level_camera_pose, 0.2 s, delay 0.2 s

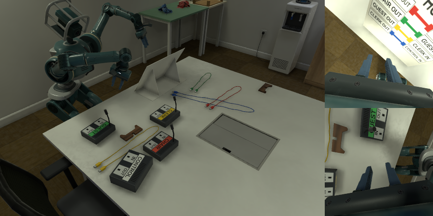R -265 714 1179, -34 94 7, -92 -35 19, 34. L -125 703 1767, 33 94 -7, -20 0 -98, 34. Base. Camera 983, 0 60 80, 100 0 0
R434678545466594507408465519034 L469676692533594493480500402034 B500500500

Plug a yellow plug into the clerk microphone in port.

R433678545466594507408465519034 B520488520
